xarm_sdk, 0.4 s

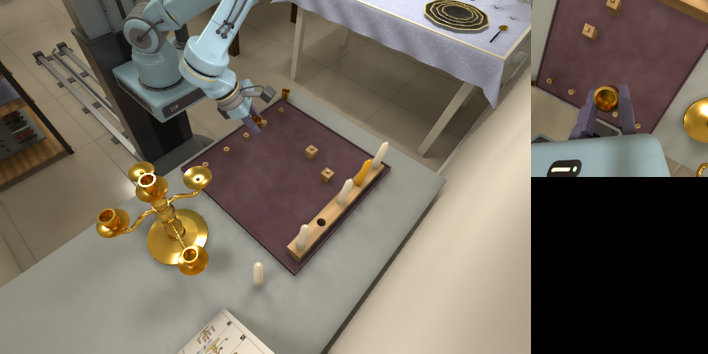R 581 -40 181, 42 32 -85, 60 -80 0, 28. Camera 941 -390 684, -39 42 -82, 72 70 2
arm.set_servo_cartesian([580.5, -39.9, 181.3, -179.7, -31.9, 36.4])
arm.set_gripper_position(331)

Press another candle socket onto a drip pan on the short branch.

arm.set_servo_cartesian([583.1, -118.6, 216.4, -180.2, -31.9, 20.6])
arm.set_gripper_position(13)
